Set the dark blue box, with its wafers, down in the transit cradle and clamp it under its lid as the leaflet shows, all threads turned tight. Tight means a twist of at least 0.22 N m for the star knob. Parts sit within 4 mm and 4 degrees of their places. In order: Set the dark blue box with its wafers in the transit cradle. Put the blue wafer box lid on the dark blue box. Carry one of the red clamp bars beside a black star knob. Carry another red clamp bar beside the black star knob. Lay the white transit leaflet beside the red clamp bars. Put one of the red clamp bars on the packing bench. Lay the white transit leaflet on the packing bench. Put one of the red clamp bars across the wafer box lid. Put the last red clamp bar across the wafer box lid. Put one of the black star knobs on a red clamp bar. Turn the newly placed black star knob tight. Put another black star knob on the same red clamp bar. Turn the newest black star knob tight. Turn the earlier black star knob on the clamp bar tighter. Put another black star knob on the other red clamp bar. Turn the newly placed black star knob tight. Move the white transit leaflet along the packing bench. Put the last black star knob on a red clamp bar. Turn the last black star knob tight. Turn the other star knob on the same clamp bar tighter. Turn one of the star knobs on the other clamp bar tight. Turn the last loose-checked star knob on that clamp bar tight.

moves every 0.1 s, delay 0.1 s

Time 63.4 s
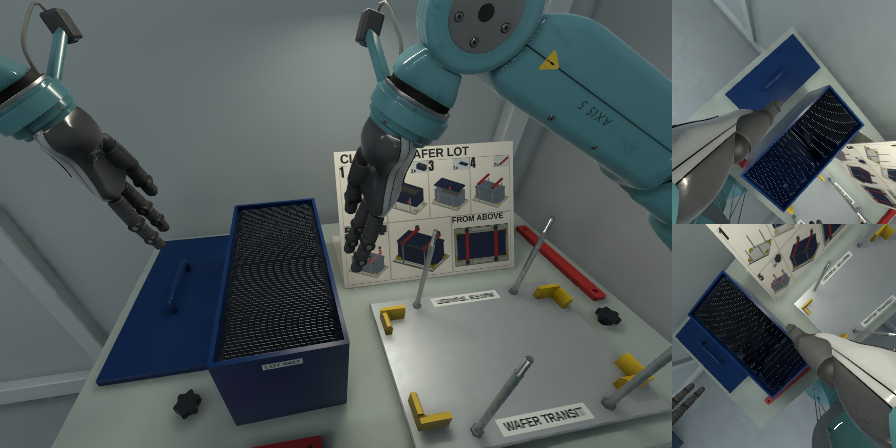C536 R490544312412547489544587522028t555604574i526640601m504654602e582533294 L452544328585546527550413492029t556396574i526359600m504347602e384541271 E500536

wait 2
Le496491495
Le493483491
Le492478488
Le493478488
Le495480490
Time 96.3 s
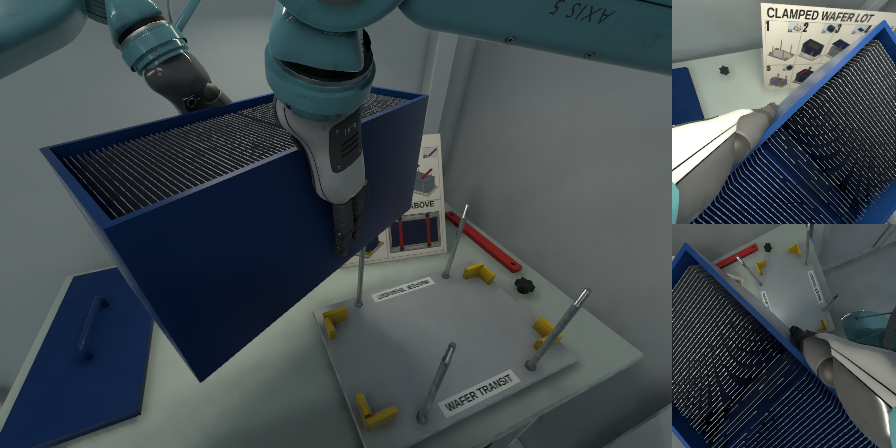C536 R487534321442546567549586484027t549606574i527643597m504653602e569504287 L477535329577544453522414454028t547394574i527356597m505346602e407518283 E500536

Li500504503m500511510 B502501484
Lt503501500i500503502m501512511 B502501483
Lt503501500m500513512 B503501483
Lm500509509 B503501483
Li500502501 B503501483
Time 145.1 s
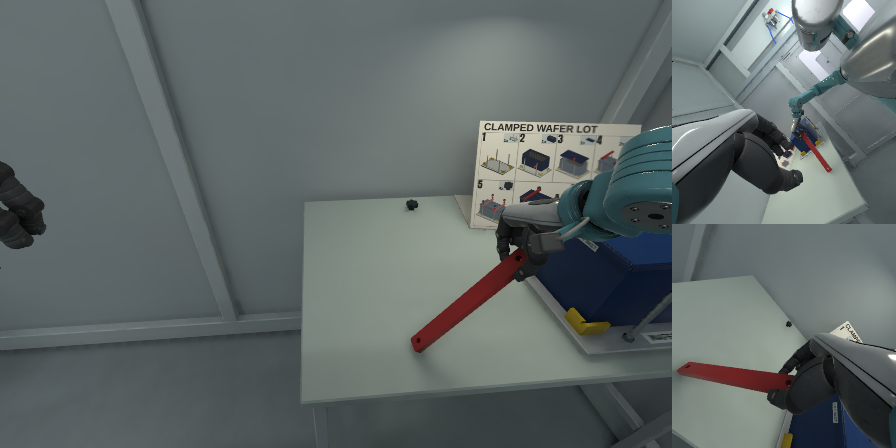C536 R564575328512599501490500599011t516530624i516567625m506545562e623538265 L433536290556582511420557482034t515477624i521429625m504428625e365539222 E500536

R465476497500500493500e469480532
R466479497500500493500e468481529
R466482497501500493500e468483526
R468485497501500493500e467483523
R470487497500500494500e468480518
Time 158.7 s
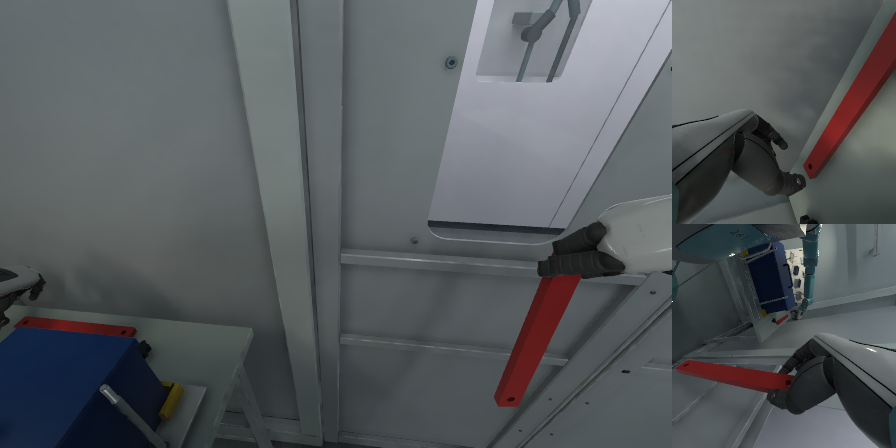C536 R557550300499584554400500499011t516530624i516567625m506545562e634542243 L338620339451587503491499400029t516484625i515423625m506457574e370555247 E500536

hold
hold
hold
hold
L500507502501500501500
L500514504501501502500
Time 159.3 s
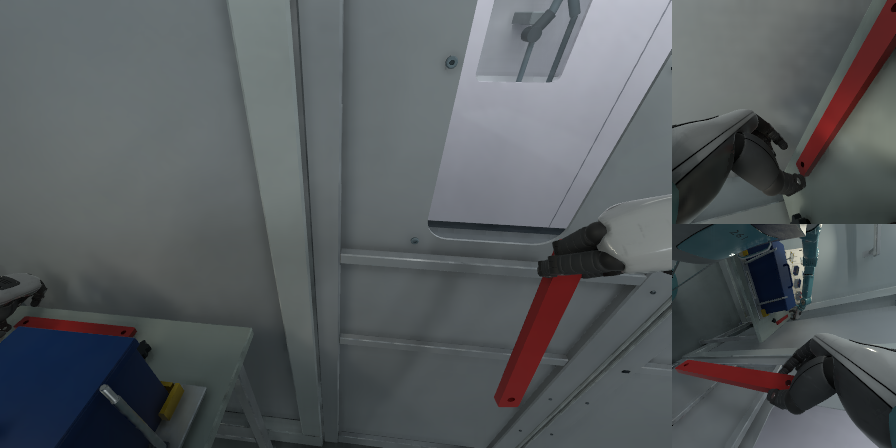C536 R557550300499584554400500499011t516530624i516567625m506545562e634542243 L338624339451587504491500400029t516484625i515423625m506457574e370556247 E500536

L499521504
L498522504
L497518503
L498513501
L499507500
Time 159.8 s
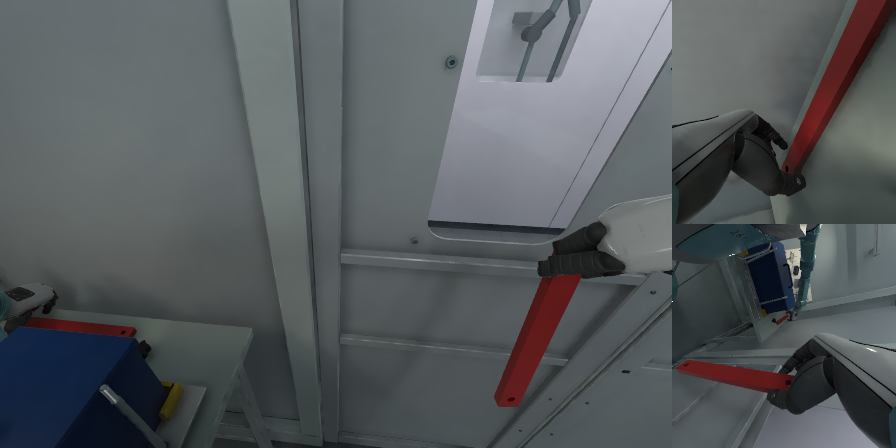C536 R557550300499584554400500499011t516530624i516567625m506545562e634542243 L337633341450586504491500400029t516484625i515423625m506457574e373560251 E500536

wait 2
Lt500497500i500503500
Lt500495500i500505500
Lt500495500
Lt500495500i500505500
Lt500495500i500505500
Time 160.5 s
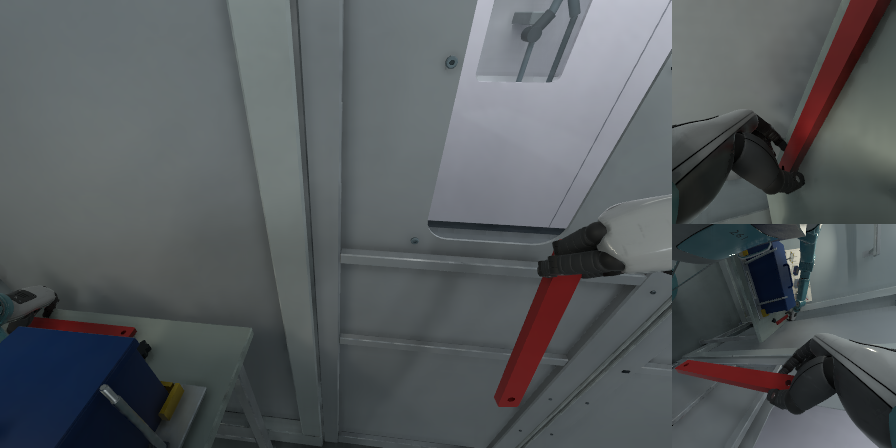C536 R557550300499584554400500499011t516530624i516567625m506545562e634542243 L337634341449586504491500400023t515480625i516427625m506457574e373561251 E500536

Lt500495500i500505500
Lt500495500i500505500
Lt500494500i500505500
Lt500494500i500505500
Lt500495499i500504499
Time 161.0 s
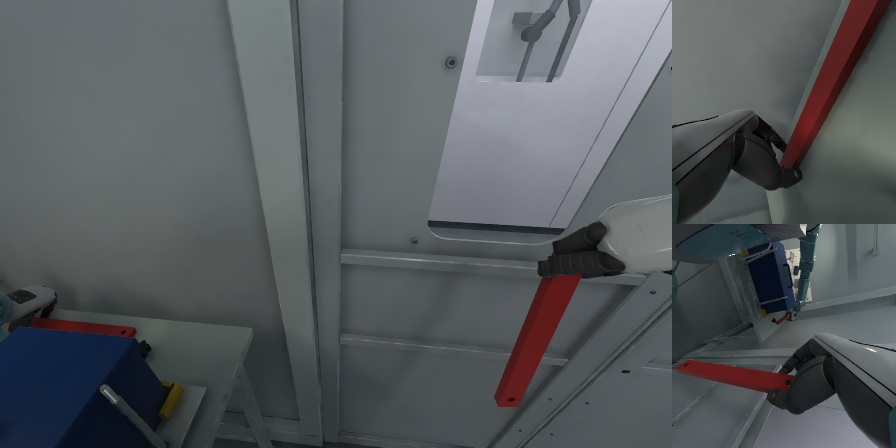C536 R557550300499584554400500499011t516530624i516567625m506545562e634542243 L337634341450586504491500400014t515473625i516433626m506457574e373561251 E500536

Lt501488496i501511496m500500498
Lt501481493i502519493m500500497
Lt502479493i503521493m500500497
L500500500t502479493m500500497
Lm500500497
Lm500500497
Lm500500497
L500499500
L500495500m500500497
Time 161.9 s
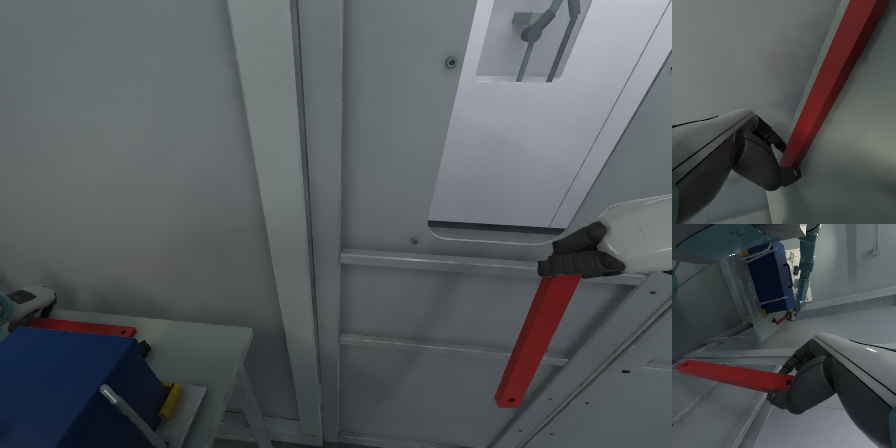C536 R557550300499584554400500499011t516530624i516567625m506545562e634542243 L337634341450586505491500400011t515472624i516435625m506456568e373561251 E500536

L501489500
L501484500m500500497
L501481500
L502478500500500501500
L504474499m500499498
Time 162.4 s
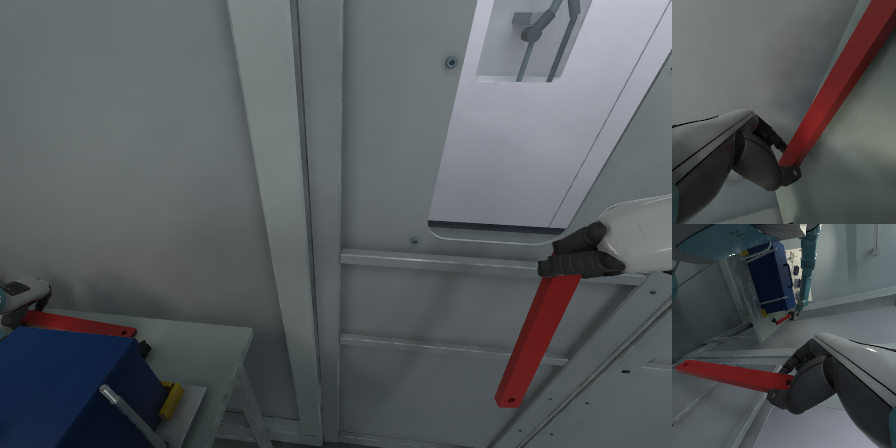C536 R557550300499584554400500499011t516530624i516567625m506545562e634542243 L337627341449586505490500400011t515472624i516435625m506456564e372559249 E500536

L506470499
L508467499
L511465499500500501500
L513465498
L516466498
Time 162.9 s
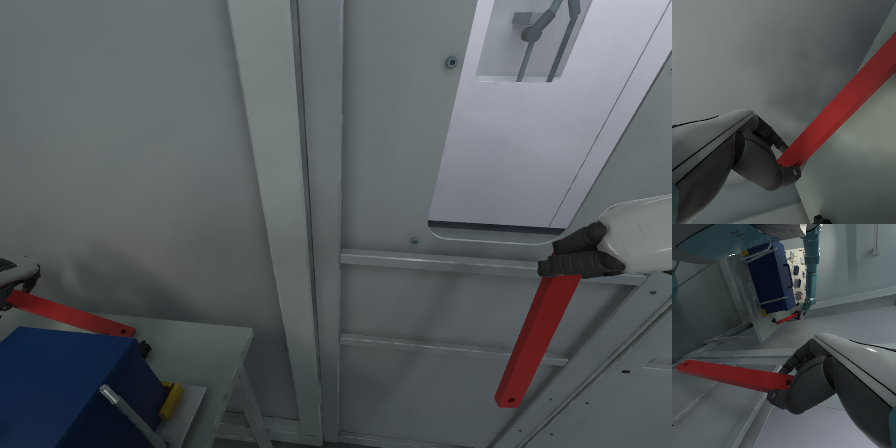C536 R557550300499584554400500499011t516530624i516567625m506545562e634542243 L342610340448585505490500400012t516472624i516435625m506455563e369553245 E500536

L518467498500500500500
L520468498500500501500
L522470498
L523471497
L525472497500500500500
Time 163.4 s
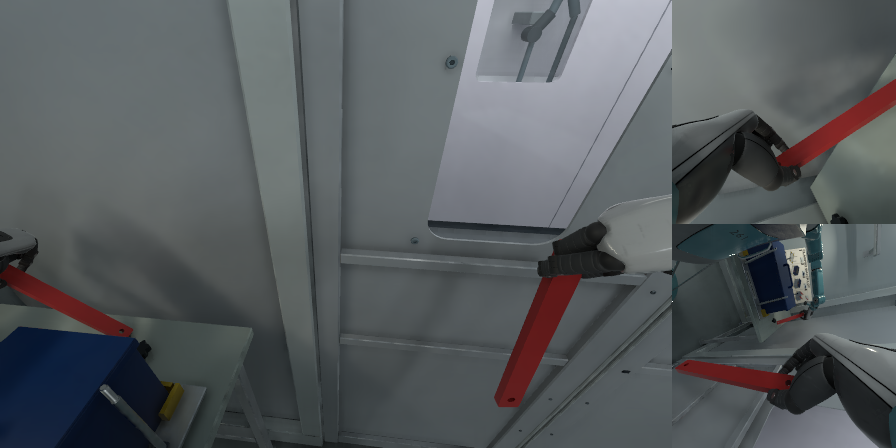C536 R557550300499584554400500499011t516530624i516567625m506545562e634542243 L353592339447584505490500400012t516472624i516435625m506455562e367548241 E500536

L527473497500500501500
L528475498
L529477497e501493505
L530478497500500500500e502494507
L532479496500500501500
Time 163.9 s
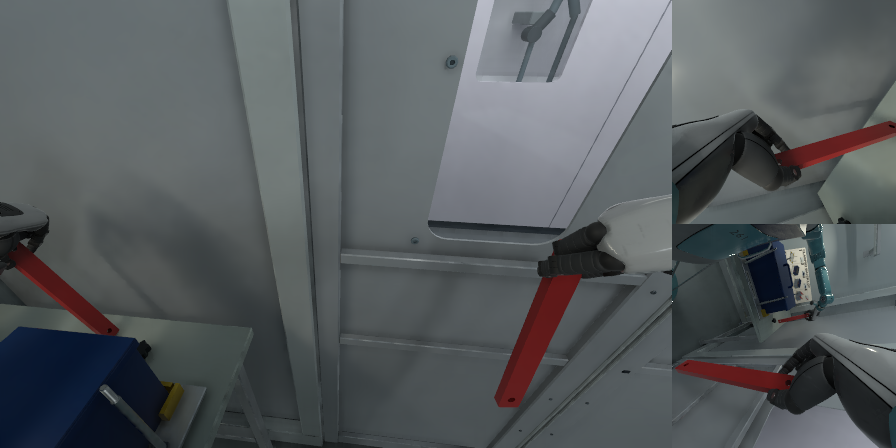C536 R557550300499584554400500499011t516530624i516567625m506545562e634542243 L368579338445584506490500400012t516472624i516435625m506455562e368545243 E500536

L533481496
L532483497
L530485497
L527488497500500501500
L524489498
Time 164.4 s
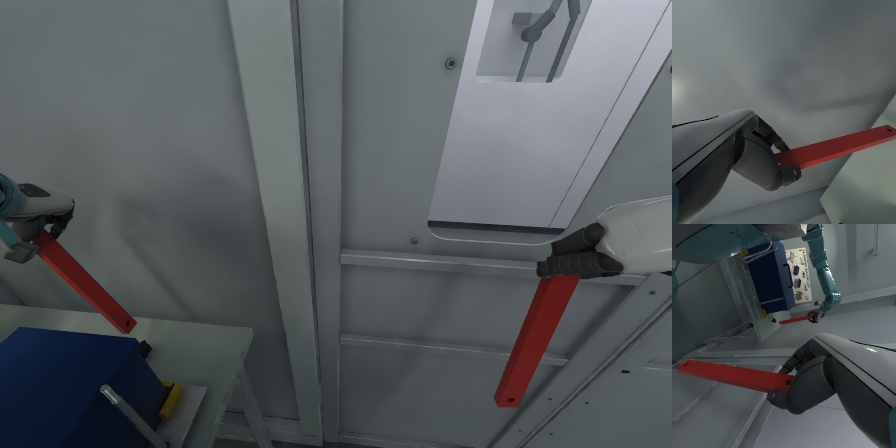C536 R557551300499584554400500499011t516530624i516567625m506545562e634542243 L384571336444583506490500400012t516472624i516435625m506455562e370545250 E500536

L519492498
L516494498
L513496498
L511496499t500480494
L506497499
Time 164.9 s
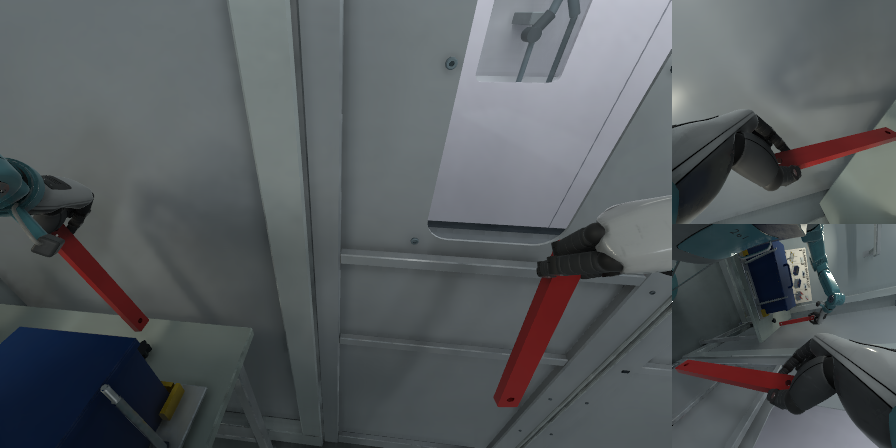C536 R557551300499584554400500499011t516530624i516567625m506545562e634542243 L392569336444583506490500400012t516472624i516435625m506455562e372545254 E500536

hold
hold
hold
L501495500
L501490500
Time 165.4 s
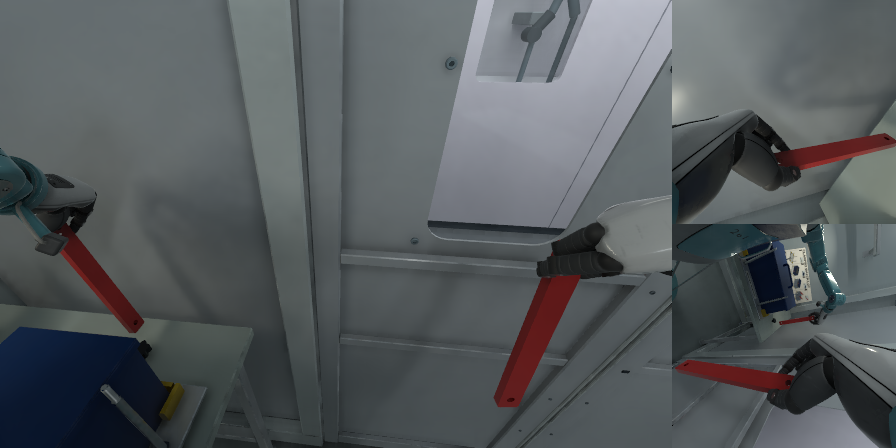C536 R557551300499584554400500499011t516530624i516567625m506545562e634542243 L393568335444583506490500400012t515472624i516435625m506455562e372545255 E500536

L505487501500501500500
L510487501500504500500
L514489499500508500500
L517492496500512500500
L519493494500515500500e496495493
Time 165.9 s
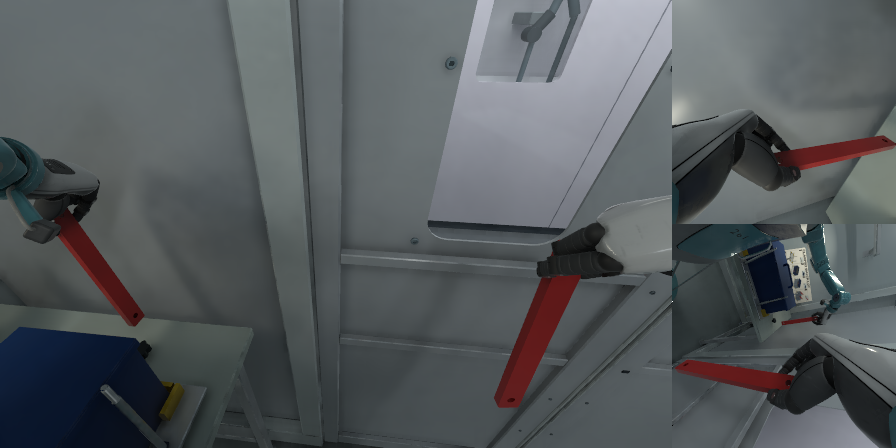C536 R557551300499584554400500499011t516530624i516567625m506545562e634542243 L397563336444582510482500402012t515472624i516435625m506455562e373544256 E500536

L520492493500516500500
L524491491500518500500
L529491490500519500500
L532491487501519500500
L534490485501519500500
